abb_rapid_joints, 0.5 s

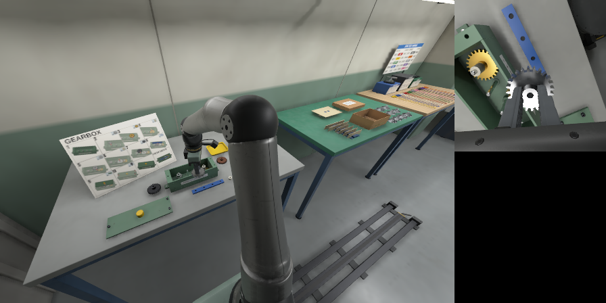R joints 15 23 19 100 -8 58 -61, 541 0 130, -1 1 -100, -92 38 1, 18. Torso joints 487. Base. Camera 9 112 651, 70 -35 -62, -45 -90 0
MoveAbsJ [15.5,23.3,19.5,100.3,-8.5,58.3,-60.6], vmax, fine, tool0;
g_MoveTo 18.3;
Set_torso [487.1];
Set_base [0.0,0.0,0.0];

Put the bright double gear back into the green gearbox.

MoveAbsJ [13.6,35.0,19.3,83.7,-12.2,63.2,-59.3], vmax, fine, tool0;
g_MoveTo 0.0;
